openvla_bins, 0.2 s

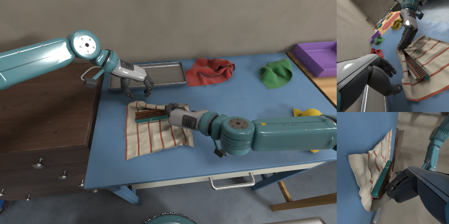R 30 -10 531, -10 -38 92, -99 -4 -13, 0, tips 15 42 122, 21 55 124, 4 53 123. L -103 -63 555, 3 58 81, -97 21 -12, 35, tips 15 -22 124, 21 -72 125, 4 -72 125. Base. Head -6 54. Camera 1259, 0 -58 -81

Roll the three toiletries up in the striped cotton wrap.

128 127 128 126 128 128 0 128 128 128 128 128 128 128 128 128 127 128 128 128 128 128 92 128 128 128 128 128 128 128 128 128 128 128 128 128 128
